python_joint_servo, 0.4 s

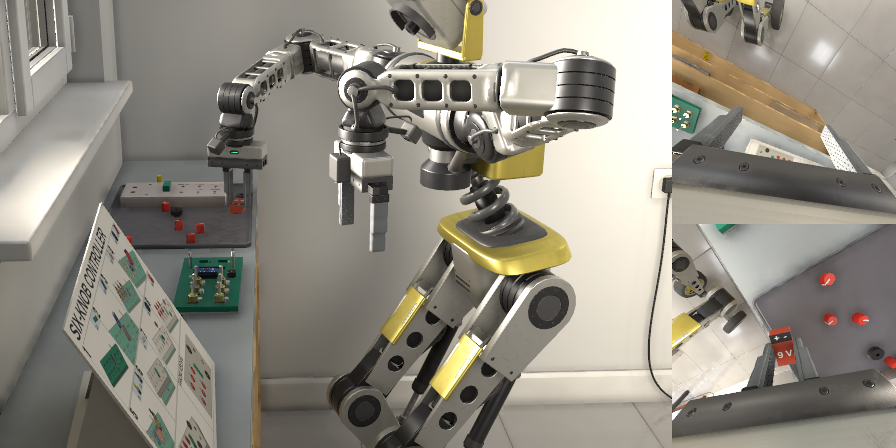R joints 99 78 -109 124 -94 80 -13, 340 -314 77, 0 0 -100, 86 -50 0, 25. L joints -14 113 26 126 114 -86 43, 321 311 223, 0 0 -100, 0 100 0, 110. Torso joints 316. Base. Camera 830 1588 710, -33 -89 -33, -94 34 1
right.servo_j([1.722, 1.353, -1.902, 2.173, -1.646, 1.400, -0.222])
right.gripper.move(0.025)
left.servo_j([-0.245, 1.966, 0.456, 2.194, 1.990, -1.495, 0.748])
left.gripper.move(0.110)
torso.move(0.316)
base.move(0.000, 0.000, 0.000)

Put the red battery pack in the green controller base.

right.servo_j([1.735, 0.977, -1.859, 2.040, -1.554, 1.393, 0.660])
right.gripper.move(0.000)
left.servo_j([-0.246, 1.965, 0.455, 2.196, 1.987, -1.493, 0.748])
torso.move(0.317)
